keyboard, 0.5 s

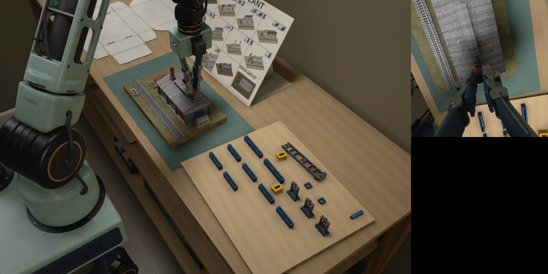R -52 726 887, -1 100 0, 84 0 54, 11. Base. Camera 871, -2 73 68, 100 2 0

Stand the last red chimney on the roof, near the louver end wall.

> a1 f6 w1 x11
